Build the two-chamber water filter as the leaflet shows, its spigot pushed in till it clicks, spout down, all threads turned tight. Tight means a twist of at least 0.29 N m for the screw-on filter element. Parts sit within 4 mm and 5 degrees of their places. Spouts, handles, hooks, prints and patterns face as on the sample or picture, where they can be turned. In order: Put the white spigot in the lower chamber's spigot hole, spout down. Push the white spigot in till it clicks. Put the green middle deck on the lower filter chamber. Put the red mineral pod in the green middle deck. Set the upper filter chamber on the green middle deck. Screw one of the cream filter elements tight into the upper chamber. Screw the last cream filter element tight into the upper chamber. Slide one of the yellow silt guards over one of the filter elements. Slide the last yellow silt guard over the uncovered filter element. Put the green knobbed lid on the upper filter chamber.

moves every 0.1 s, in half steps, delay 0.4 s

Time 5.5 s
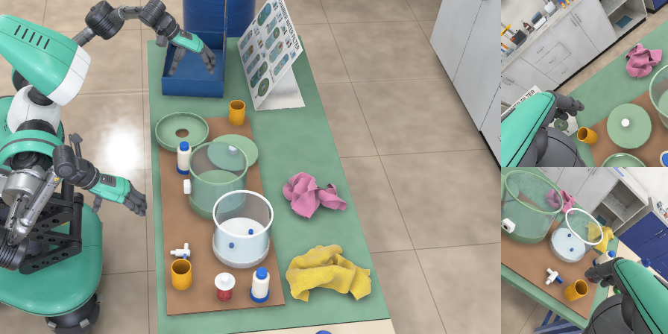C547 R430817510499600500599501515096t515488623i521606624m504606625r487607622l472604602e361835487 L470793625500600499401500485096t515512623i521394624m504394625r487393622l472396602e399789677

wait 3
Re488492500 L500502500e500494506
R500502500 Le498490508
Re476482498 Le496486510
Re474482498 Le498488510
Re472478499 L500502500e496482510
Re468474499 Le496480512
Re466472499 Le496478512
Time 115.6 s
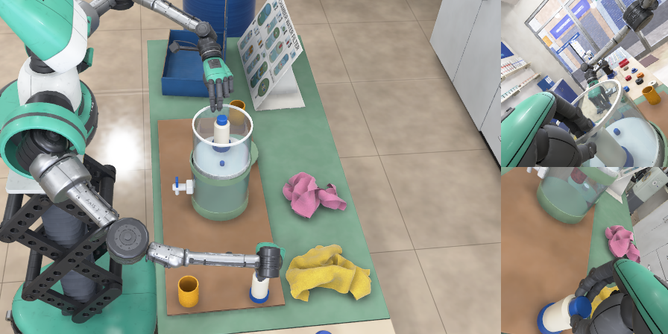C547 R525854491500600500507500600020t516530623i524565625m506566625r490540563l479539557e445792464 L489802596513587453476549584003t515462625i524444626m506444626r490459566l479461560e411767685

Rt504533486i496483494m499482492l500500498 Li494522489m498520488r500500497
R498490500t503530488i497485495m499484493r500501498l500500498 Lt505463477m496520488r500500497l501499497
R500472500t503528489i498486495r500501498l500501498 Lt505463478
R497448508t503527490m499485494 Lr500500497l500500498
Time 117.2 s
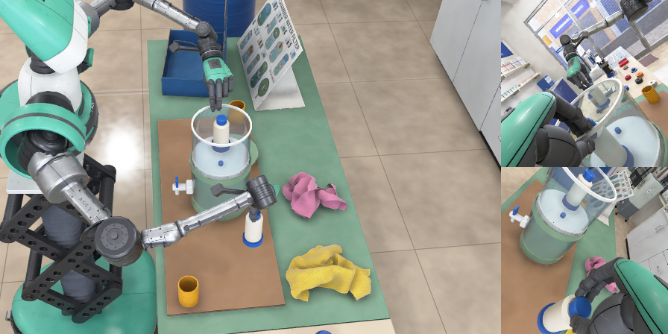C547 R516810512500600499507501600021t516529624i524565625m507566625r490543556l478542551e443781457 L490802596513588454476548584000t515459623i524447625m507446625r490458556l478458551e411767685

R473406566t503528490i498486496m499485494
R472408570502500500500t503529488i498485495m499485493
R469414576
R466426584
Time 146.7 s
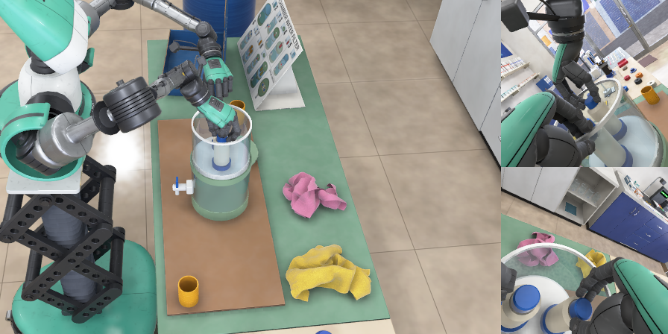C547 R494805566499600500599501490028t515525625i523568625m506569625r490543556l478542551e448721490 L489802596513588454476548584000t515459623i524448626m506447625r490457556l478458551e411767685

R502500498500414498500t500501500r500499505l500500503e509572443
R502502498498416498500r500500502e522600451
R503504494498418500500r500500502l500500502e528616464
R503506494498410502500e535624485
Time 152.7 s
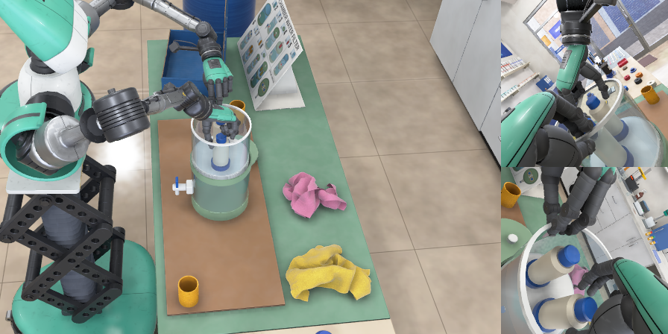C547 R492810566515597481577501564051t515513624i524580625m506580625r490540565l478540558e446718490 L489802596513588454476548585000t515460624i525448625m506447625r490457556l478458551e411766685

hold
R500500500t500501500i499499500
R500504498t500506500i499494500m500494500
R501506494t500512500i500488500m500489500e508512487
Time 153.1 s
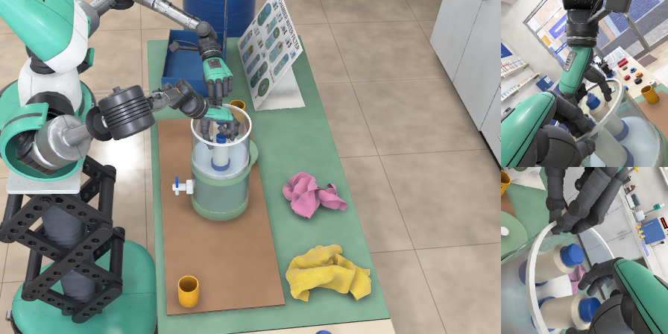C547 R492811566517596478580500561051t515513624i524580625m506580625r490540566l479540559e447719491 L489802596513588454476548585000t515460624i525448625m506447625r490457556l478458551e411767685

R499506492t500512500i500489500m500489500e509514485
Rt500503500i500500499m500500499
R501504496500508500500t501519496i498493498m500493497r500501498l500500498e506510501
R500504498500522502500t503535488i498484495m500485493r500500497l501500497e510510512
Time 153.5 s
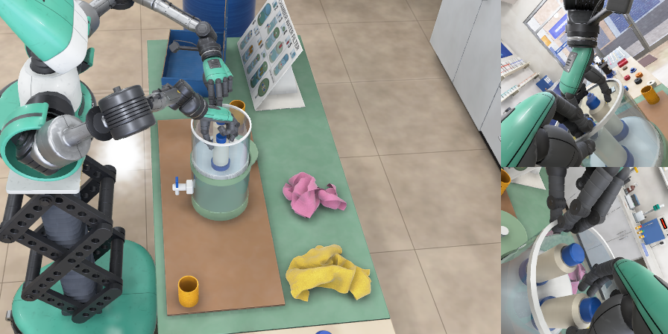C547 R492812566517596478579500561041t515518624i524574625m506575625r490540566l479539559e448720490 L489802596513588454476548584000t515459624i525448625m506447625r490457556l478458551e411766685

R502502500500532502500t504540485i498480495m499480493r500500497
R504502501500536500500t505541483i497477493m499477492r500500497l501501497
R504502499500538500500t507541484i497478494r500500497
R502502498500538500500t510542483r500500497l500500498
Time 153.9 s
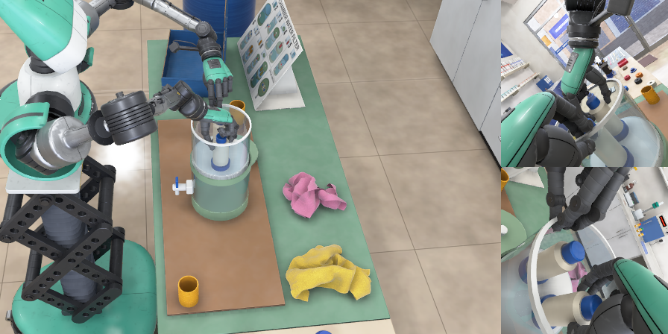C547 R492812566515596477583500556038t514521624i524573625m506575625r490540564l479539558e449722490 L489802596513588454476548584000t515459623i525448625m506447625r490457556l478458551e411767685

R503500496500540502500t513543483i497481495r500500497l500500498 Lm498521486
R503500496500540502500t516544482l500500498
R503500496498532502500t518543483i496484496m498480494r500501497l500501498
Rt520540485i496487496m498481494l500501498 Lm497522485
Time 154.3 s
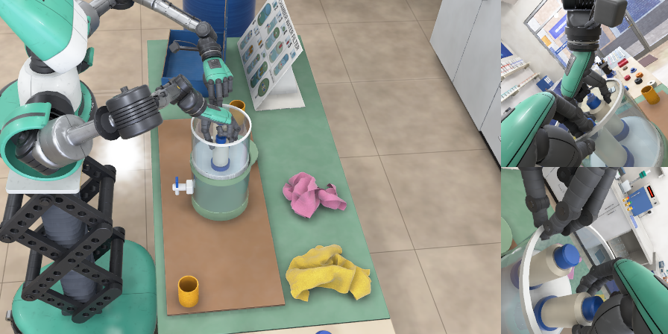C547 R492812566510596475594499535036t507520624i525569624m507573624r490540560l479540555e451722496 L489802596513588454476548584000t515459623i525448625m506446625r490457556l478458551e411766685

R503500494t522537487i496489497m498483495
Rt523534489i496491498m498485496r499501499l500501499
Rt523533490
R505500495500504500500t522531490i497492498m497486496r499502499e497496504
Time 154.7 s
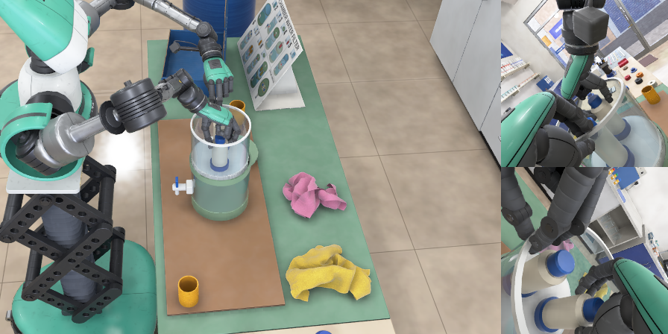C547 R492812566505596473598500518035t504520624i525567624m508573624r491541557l479541552e452722501 L490802596513588454476548584000t515459623i525448625m507446625r490457556l478458551e411766685

R503502494500490500500e495496491
R503500492498478500500t521533490e495498479 Lt506466482m497523485
R505498493498472500500t519543483i497486496m499482494e495500471 L494496501500498500500
R507496495500476498500t517545481i496484495m499480494 L494494501500496500500
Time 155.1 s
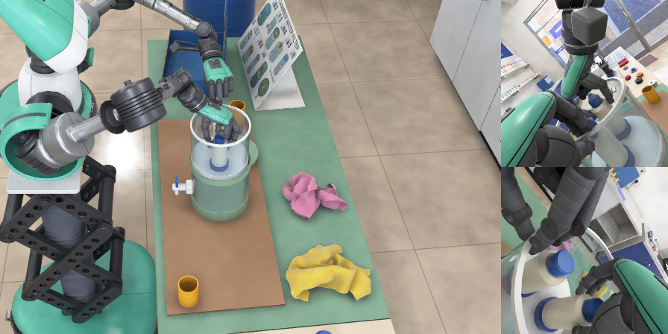C547 R492812566505596473598500519036t509519624i525568624m507573624r490542556l478542551e452722501 L490802596513588454476548584000t515459623i525448625m507446625r490457556l478458551e411766685

R509496495500482498500t514548479i496480494m499478493 L494494501498492500500
R511496498500488498500i496479494 L492494501498490500500
R511498498m500478492 L492496501
R507500497t511547480m500479492 L494498501
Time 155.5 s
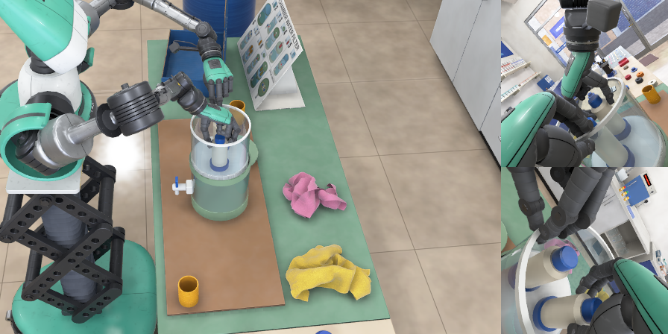C547 R492812566510596474593501538036t516519624i524569625m506572625r490543556l478542551e450721496 L489802596514588454475548584000t515459624i525448625m507446625r490457556l478458551e411766685

R505504495500504498500t511545481i497480494m500480492 L496500501
R505506495t511543483i497481494m500481493 L496502501
Rt511542484i497482495m500482493
Rt511541485i497483495m500482494
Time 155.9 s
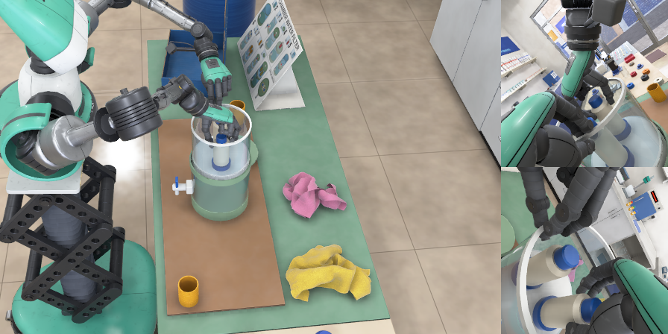C547 R493811566512596475590501544036t517519625i524569625m505571625r490543556l478542551e450722494 L489802596516588455471548583000t515459624i525448625m507446625r490457556l478458551e409766686

Rt510540485 Lt507466481m498523484
Rt510539486
Rt510537488i498485496m499483494 Lt506468483i493521490m498522486
Rt505519496i499492498m500492497 Lt503483494i496510496m499511494
R505502497t500499500i499500500m500499500 L496498501t500501500i501500500m501500500
Ri499501500m500501500 Li501499500m501499500
R503500496t501499500i499502500m500502500 L498498500t500502500i501499499m501499499
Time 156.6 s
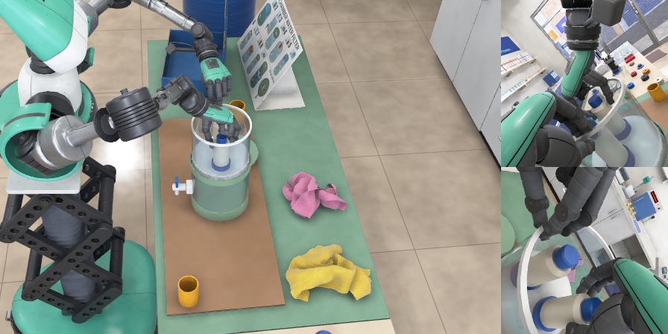C547 R493812566512596475590500544037t517519625i524569625m506572625r490543556l478542551e451722494 L489802596516588455471548583000t515459624i524447626m506446626r490457556l478458551e409766686

Rt501500500i500502500m500503500 L498496500t500502500i500499499m500499499
R500496498t500498500i500503500m500503500 Lt500503500i500498499m500498499
R500488500t499494499i500509500m500508500r500499502l500499501 L498488500t500510500i501491499m499492499r500500503l500501503
R500476500t498495499m500506500r500498506l501498505 L500476500t500514500i499484499m499487499r500502506
R500458500t498499500i500505500m500503500r500499504l500499504 L501460504504494501500t500517500i499483500m500485500r500503507l501502506
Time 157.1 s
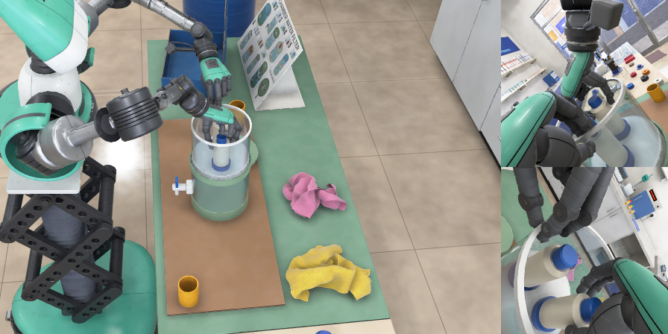C547 R494812566512596475590500543042t517515625i524572625m506574625r490543556l478542551e451722494 L489802596516588454471548583003t515462624i526444625m507443626r490457556l478458551e409766686

R500440500500498500500t499502500r500499503l501498504e478478484 L500450510510486504500t500511501i498489501r500501504
R496432489500490500500r500500502l501498503e471478465 L500468535513480504500r500500502l500500503
R490434472500478502500l501499503e466486436 L501504567515476505500r500500502l500500502
R485448441502472502500r500500502e457502404 L503536592517476507500
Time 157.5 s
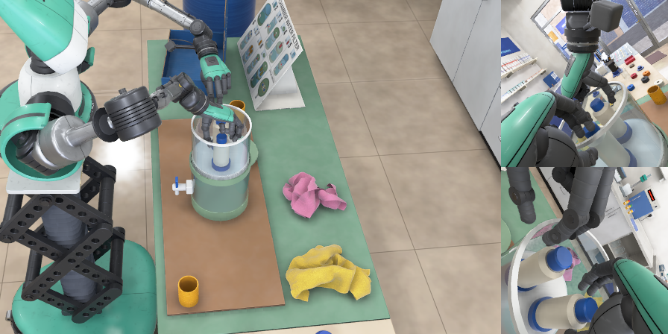C547 R494807566512596475590500543055t516511624i524580625m506581625r490541560l478540555e449721492 L489798596516588455470548583031t515475624i525429624m506430625r490459561l478460555e408765686

R480464412502474502500r500500502e449524378 L507550596517476507500r500500502
R475484391500474502500r500500502l500500501e446562357 L511558595517476507500r500501501l500500501
R472500384500470502500r500500502l500500501e443600353 L514564589519476505500r500501501
R472522384500468502500e433622363 L517570584519476505500
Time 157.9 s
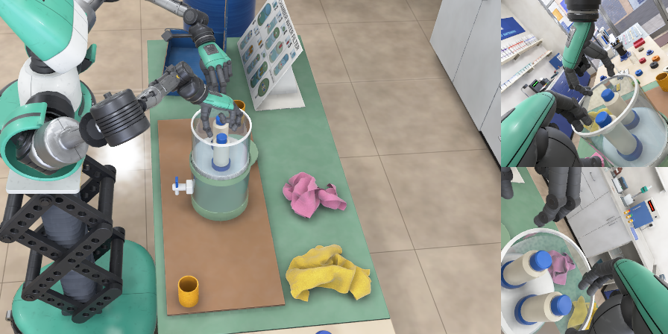C547 R492795561514596477584500554052t516513624i524580625m506580625r490541563l479539558e442718481 L489797608519592467456538581041t514481625i524425625m507425625r490459564l478461559e401762688

R474540388499468504500t499501500e424634384 L519572580517476505500
R476560399499468504500e419634412 L522578579517476507500
R479572407499470504500 L526580579515478505500
R479582416500474502500 L528582574515478505500
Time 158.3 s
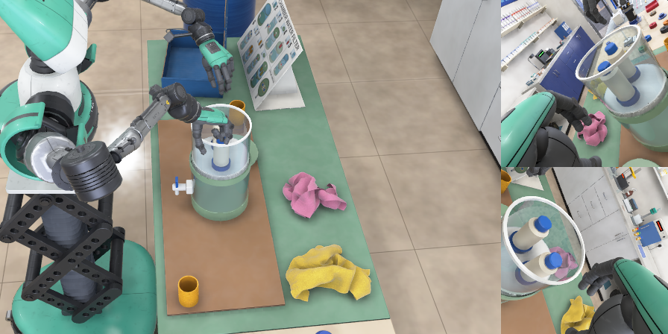C547 R487794539517597482571500570052t516513624i524580625m506580625r490541565l478539559e430735452 L492810627519596482441526576041t514481625i524425625m507425625r490460566l478461559e394764690

R479588420498474502500 L529584572515478505500
R480590424498474502500 L529582570517478505500
R482592426499472504500e431544489 L529584570517478505500
R482592426499472504500e440526494 L528580565517478505500
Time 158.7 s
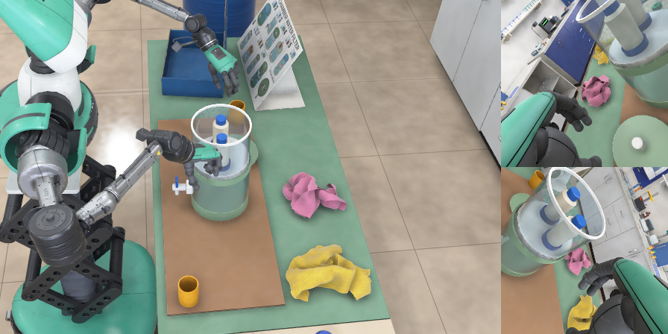C547 R483807521519597487555500583052t515513624i524580625m506580625r490541565l478539559e413760437 L497826644517598495428516568041t514481625i524425625m507425625r490460566l478461559e395766690

R482590426500472502500 L526576563517478505500
R481590428500470502500 L522562550513482504500
R481590428500470502500 L517542535510488502500e528502490
R481586430500472502500e494488497 L509522520
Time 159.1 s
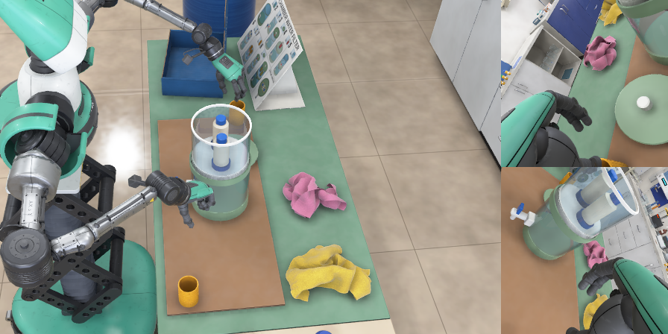C547 R479825506519598491538501592052t515514624i524580625m506580625r490541565l478539559e398770435 L502843658513599508418506557041t514481625i524425625m507425625r490460566l478461559e402768688

R482580434500474502500 L505506507502498498500
R486566447498478502500
R492544462498484500500
R495524481500490500500
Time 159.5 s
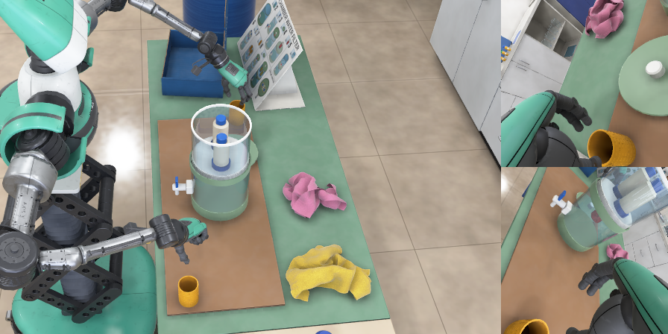C547 R475843492519598496520500598052t515514624i524580625m506580625r490541565l478539559e392771435 L506853667509598516413500550041t514481625i524425625m507425625r490460566l478461559e407769686

R497510493500496500500
hold
hold
R500498500t500499500m500501500 L500502502i500501500
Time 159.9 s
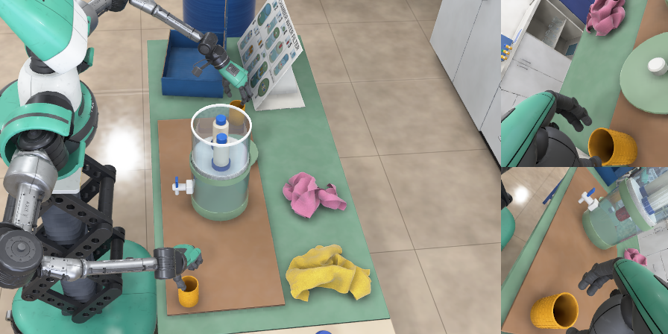C547 R473853484519598499508500600052t515514624i524580625m506580625r490541565l478539559e395770434 L506853667510598517413500549041t514481625i524425625m507425625r490460566l478461559e407769686

Rt500494500i500506500m500506500 L501512504t501505499i500495500m500495500
Rt500492500i500508500m500508500 L503524507t501511499i500489500m500489500
L503536507t500513500i500487500m500487500
L503540507t500509500
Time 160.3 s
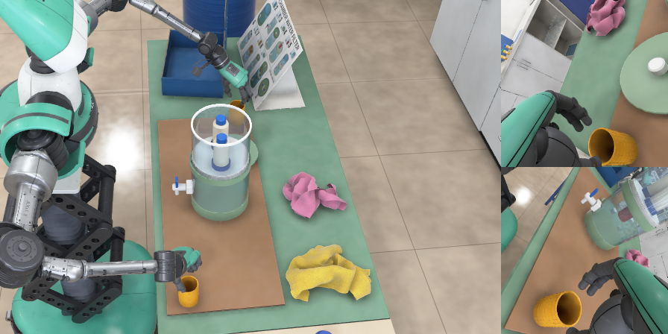C547 R473854484519598499508500600052t515513624i524580625m506580625r490541565l478539559e395770434 L506853667510598517413500549041t514481625i524425625m507425625r490460566l478461559e407769686

L502536502
L500528500
L500516500
hold
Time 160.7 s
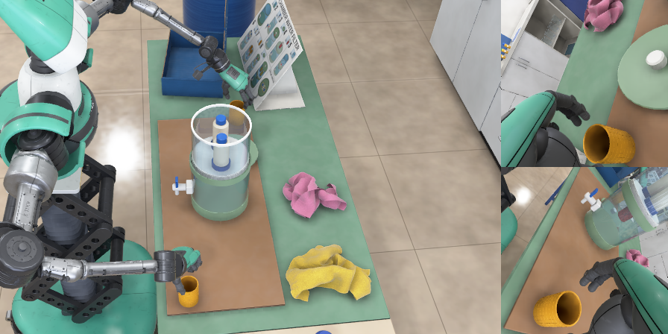C547 R473853484519598499508500600067t515506624i524588625m506588625r490541565l478539559e395770434 L507859668510598516413500549066t515493625i524412626m507412625r490460566l478461559e410771685

hold
hold
Lt500494500i500505500m500506500
Li500511500m500511500
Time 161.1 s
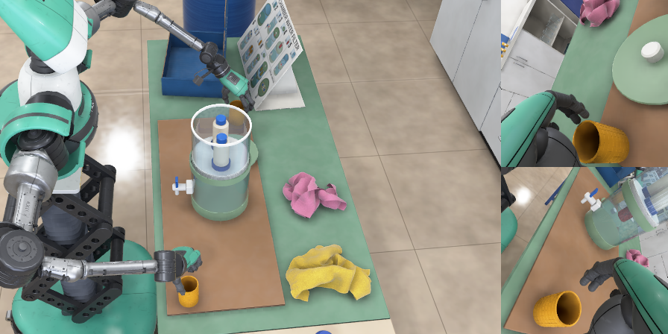C547 R473853484519598499508500600067t515506624i524588625m506588625r490541565l478539559e395770434 L507863668510598516413500549068t515495624i524412625m507411625r490460566l478461559e411773684

Lt500494500m500506500
Lt500495500i500505500m500505500
Lt500496500i500502500m500503500
Lt500496500
Lt500495500i499504500
Lt500489499i499507499m500505499r500500497l501500498
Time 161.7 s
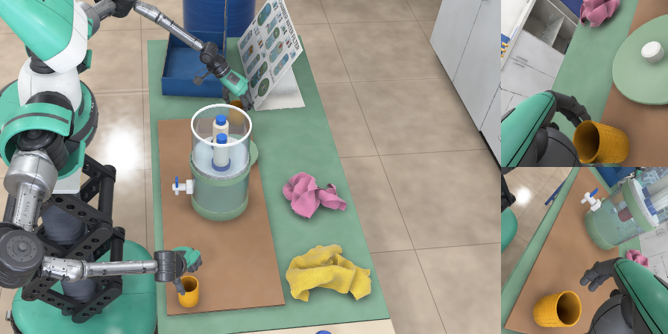C547 R473853484519598499508500600067t515506624i524588625m506588625r490541565l478539559e395770434 L507863668510598517413500549053t515489624i524421626m507420625r490460566l478461559e411773684

Lt501483498i499509499m499507498
Lt501484498r500500497l501500497
L500490500500498500500i499510499m500508499r500500497
L500474500t501487498i500508499m500507499r500500497l501500498
L500448490500496500500t501488499i500507499m500506499r500500497l500500498
L496424475500492500500t501491499i500505499m500504499r500500497l500500498
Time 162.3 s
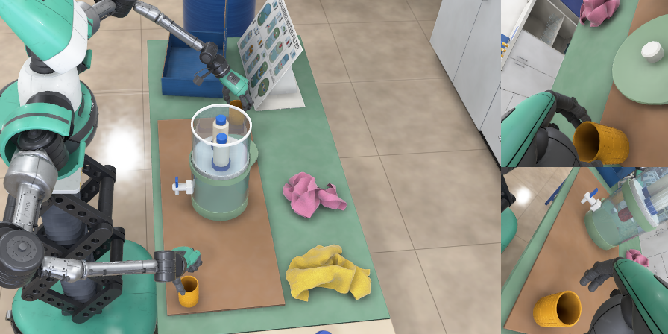C547 R473853484519598499508500600067t515506624i524588625m506588625r490541565l478539559e395770434 L507863668510598517413500549048t515485624i524423626m506422625r490460563l479461557e411773684

L493408454500488500500t501493499i499504499m500503499l500500498e478464511
L491404442500488500500t500495500i499503500m500502500r500499499l500499498
L491404432500492500500t500495500r500498500l500499500
L490408427500492502500t500493500i500504500
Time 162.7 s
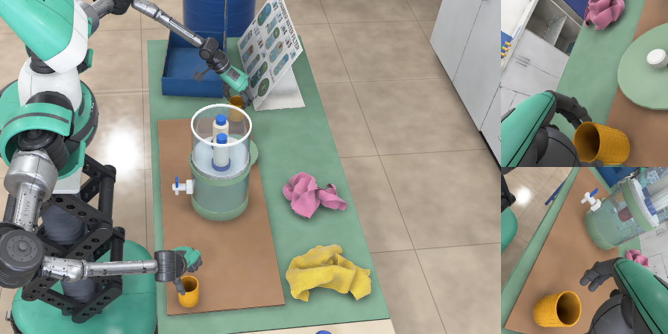C547 R473853484519598499508500600067t515506624i524588625m506588625r490541565l478539559e395770434 L506854666509598517411500547048t515486625i524424626m506423625r490460560l479460554e408770686

L492406428500492502500t501492499m500503499
L492406426500492500500t501493499
L490408425500492500500t500494499
L490408425500490500500t500495500m500502500e524468492
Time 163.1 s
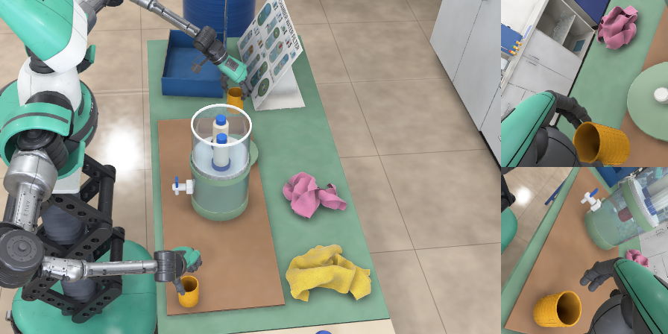C547 R473853484519598499508500600067t515506624i524588625m506588625r490541565l478539559e395770434 L504835653508598518408500540049t515487625i524423626m506422626r490459559l479460553e405764687

L490408425500490502500r499500501e529460484
L490406425500490502500t500494500
L490408427500490502500i499503499m500502499
L492408428500490500500
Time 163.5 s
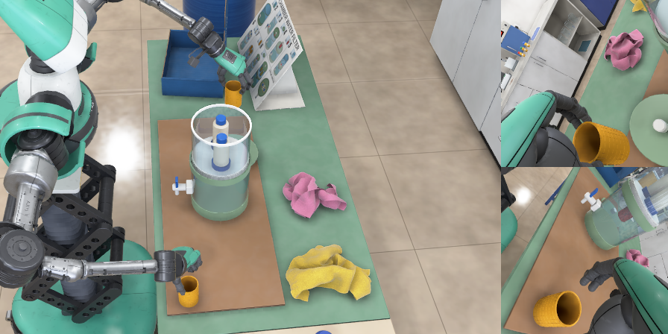C547 R473853484519598499508500600067t515506624i524588625m506588625r490541565l478539559e395770434 L502816638507598518406501534049t515487624i524423626m506422625r490458559l479459554e407760686

L490408425500492500500
L490408423500492500500t501491499i500504499m500503499
L489410421500492500500t501487498i500506499m500505499r500499498l500500499e544444454
L489416417500492500500t501486498i500507499l500499498e543442450
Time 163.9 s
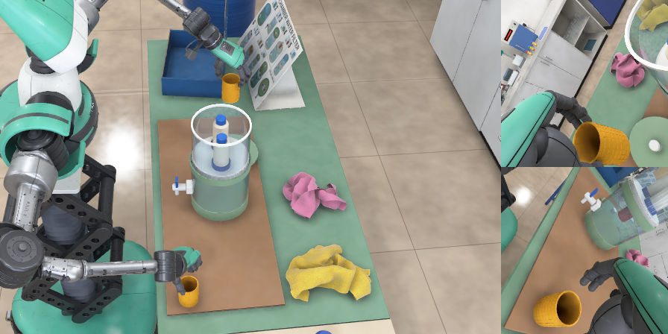C547 R473853484519598499508500600067t515506624i524588625m506588625r490541565l478539559e395770434 L500798624505598519404500527049t515487625i524423625m506422625r490459560l478459554e414752682

L488430411500490500500t501488498r500499497e544444442
L486448400500488500500t501489499l500499498e550450431
L486482402500488500500t501491499i499506500e550462429
L488520413500488500500i499505500m500504500e544480440
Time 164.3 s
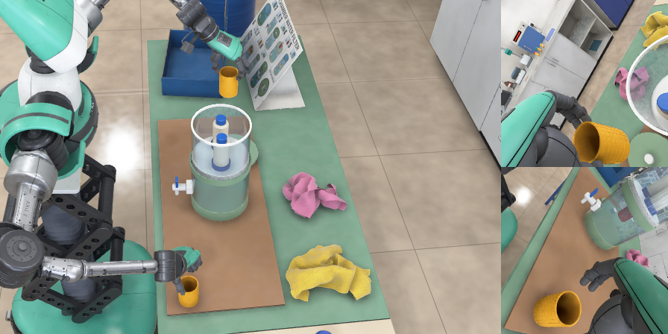C547 R473853484519598499508500600067t515506624i524588625m506588625r490541565l478539559e395770434 L498780608505598519402500522048t515486624i524423625m506422625r490458558l478459553e423741674

L492546440500492500500t501492500e533496457
L494548473500494500500t500493500m500503500l501500501
L499532496t500494499i499504499r500500501l501501501
L500516502t500495499i500503499m500502499r500501502l501501502
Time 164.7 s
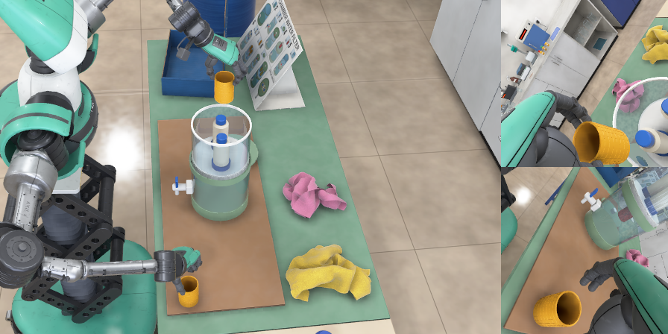C547 R473853484519598499508500600067t515506624i524588625m506588625r490541565l478539559e395770434 L495775588503598519401500514048t515486624i524423626m507422625r490457556l478458551e433733660

L500504502i500502500r500501503l501501502
Lt500493500i500503500l500501502
Lt501489499i499506499m500504499l500500501
Lt501488499m500505499r500499498l500499499
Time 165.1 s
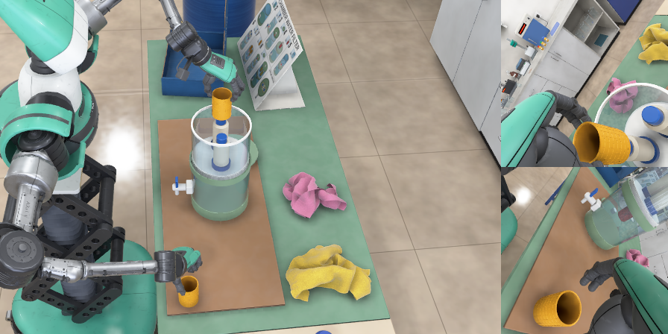C547 R473853484519598499508500600067t515506624i524588625m506588625r490541565l478539559e394770434 L494782585502598519401500511049t515487624i524424625m507423626r490458558l478459552e436735657

Lt501489499l501499498
Lt501490499r500499497l500499498
L502498502i499505500m500504499
Lt501491499l500500499
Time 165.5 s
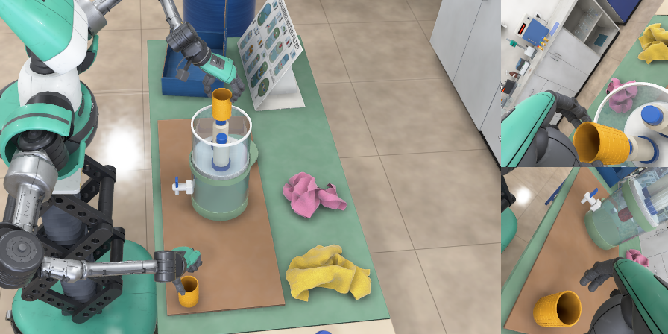C547 R473853484519598499508500600067t515506624i524588625m506588625r490541565l478539559e394770434 L494782585502598519401500511048t515486624i524424625m507423625r490458559l478459554e435735657

hold
Lt500492499m500503499
Li500504499
R500502500 L498502500498500500500t500493500m500502500r500500501l501500501
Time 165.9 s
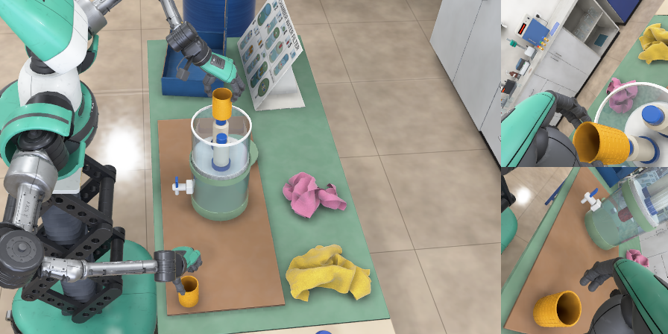C547 R473853484519598499508500600067t515506624i524588625m506588625r490541565l478539559e395770434 L495782585502598519401500511048t515486624i524423626m507423625r490457557l478458552e435735657

R504512503 L496514497496500501500
R507524507e531490499 L497528495494500501500t500491500m500504500
R509536510 L498546498494500501500t501490499i499505500
R507542507 L498558500r500500499l500500499
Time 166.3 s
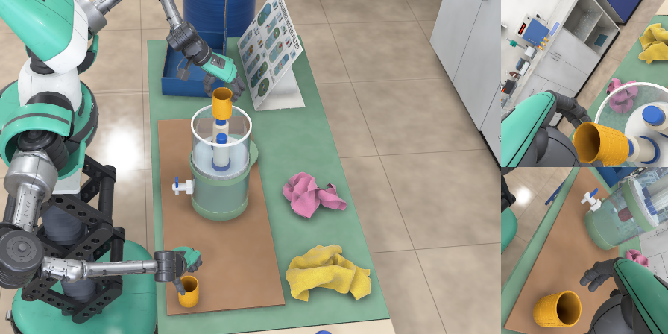C547 R473854484519598499508500600067t515506624i524588625m506588625r490541565l478539559e395770435 L495782585502598519401500511049t515487624i524423625m507422625r490457557l478459551e435735658

R503538505 L498564500t501491499
R500530502 L498562500t500493499i500505499m500503499
R500516500 L498562500t500495499i500504499r500500501l500500501e508518499
L498558500t500496499i500503499m500502499r500501502l501501502
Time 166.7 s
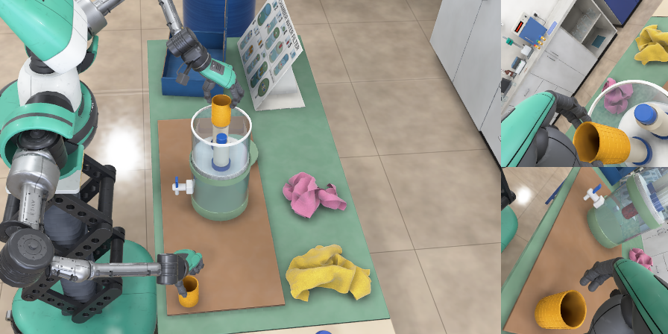C547 R475860486519598499508500600067t515506624i524588625m506588625r490541565l478539559e401769435 L494791584502599515401500511048t515486625i524423626m507422626r490458557l479459552e436739659

L498550500t500495500r500501503l501501503
L498536500t501490500i499504500m500503500
L500526500t501486499i499506500m500505499r500499499l500500499
L500520500i499507500m499506499
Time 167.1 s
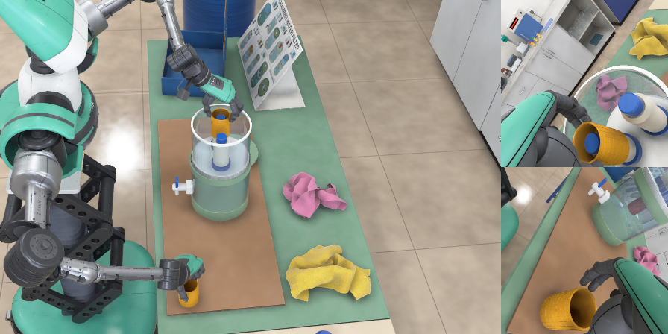C547 R475864486519598499508500600067t515506624i524588625m506588625r490541565l478539559e404769435 L494803584502599515401500511049t515487624i524424625m507423625r490458558l478459552e438743659

L500512500t501489499r500499497
Lt501492499i500505499m500504499l500499499
Lt500494499i500504499m500503499
Lt500495499i500503499m500502499r500500501l500500501
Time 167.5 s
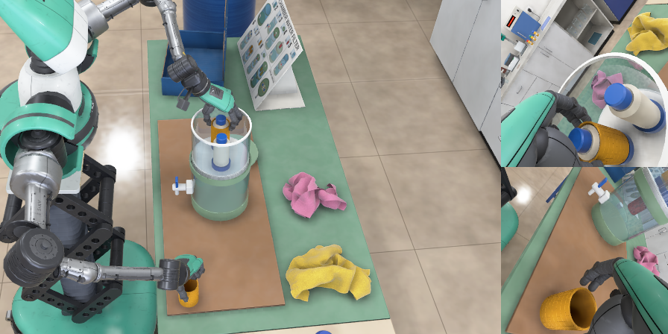C547 R475864486519598499508500600067t515506624i524588625m506588625r490541565l478539559e404769435 L494810584502599515401500511048t515486625i524423626m506422625r490458558l479459553e439746659

Lt500495500r500501502l501501502
Rt500507500i500495500m500494500 Lt500497500i500501500m500501500r500500501l500500501
Ri500489500m500489500 L500498502t500499500i500500501m500500501r500500499l500499499
Rt500507500i500494500m500495500 Lt501500500i500499500m500499500
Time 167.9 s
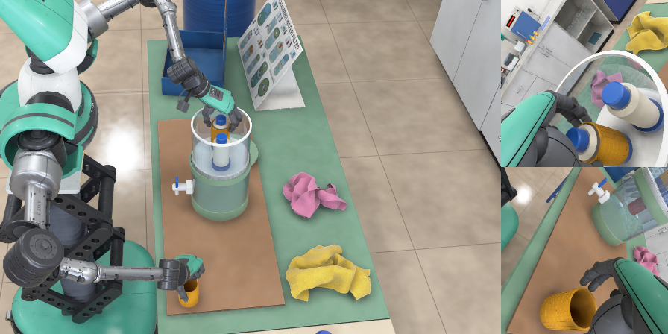C547 R475864486519598499508500600067t515506624i524588625m506588625r490541565l478539559e403769435 L494810584502599515401500511049t515487624i524424625m506423625r490457557l478459552e440746659

Rt500505500i500495500m500495500 L500498500t500501500i500499500m500499500l500500499
Rt500501501i500499500m500499500 L500496500t500502500i500498500m500498500
Rt501507500i499496500m500495499r500500499l500501499 Lt500503500i500497500m500497500
Rt501514498i499493499m500493498r500500497l501501498 L500488500t500504500i500494500m500495500r500501502l500500501
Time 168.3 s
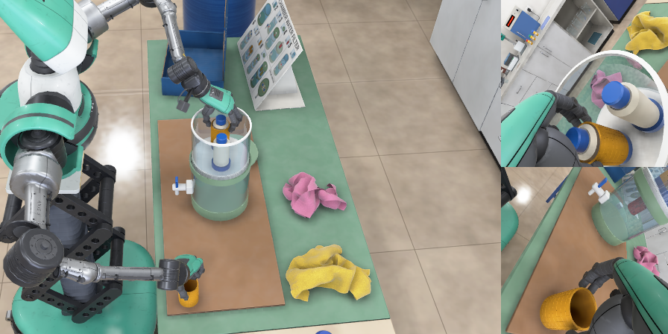C547 R475864486519598499508500600053t515512624i524580626m506580626r490541565l478539559e403769435 L494810584502599515401500511051t515488624i524423626m506422625r490458557l478458552e439746659

Rt501517497i499492499m500492498l501501497 L500476500t500501500r500501504l500500503
R500490500r500500497 L500456500l500501504
R500474500500502500500t501516498i500490499m500491499r500500497l501500498 L500440500r500503504l501502505e490472498
R501458504500510500500t500514498i500491499m500492499l500500498 L506432513498504500500r500502503l501501503e480474513
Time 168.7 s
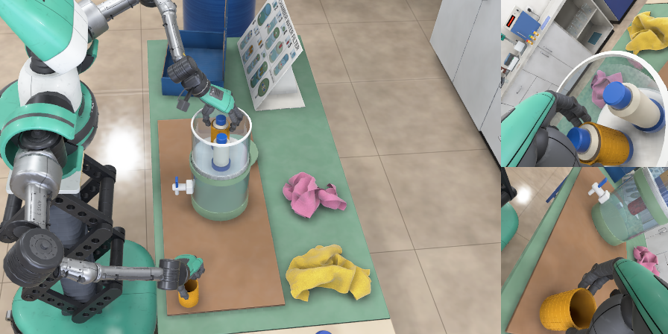C547 R475864486519598499508500600049t515515624i523579626m506578625r490541564l478539558e403769435 L494809584502599515401500511057t515491624i524419626m506418625r490458557l478459552e439746659

R502446512500522500500t500512499i499492499r500500497l500500498 L516436539496510501500r500501503e466486535
R508432528500530500500t500510499i499494499m500494499l500500498 L527456569495514503500l500500502
R517416547500532498500t500508499i499496499m500496499r500501497l500501498 L537486593495516503500
R520410562500528500500t500506499m500497499 L540524600493516503500r500499501
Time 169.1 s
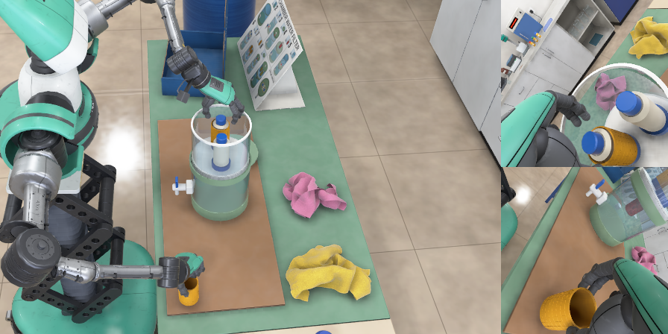C547 R475860486519598498510500599048t515515624i524578625m506578626r490541561l479540555e400769435 L494798585502599515401500512060t515491624i524416626m506416625r491461563l478460557e437741660

R524408567500524500500i500497500 L535558595494516501500r500499501
R523410569502522500500t501509499i500496500r500501500 L524584577494514501500r500499501e460546544
R523410569502524500500t501513499i500495500m500495499 L513602559496514501500
R521410568502528500500i499494500m500494499r500501499l500501499 L505608543496512501500
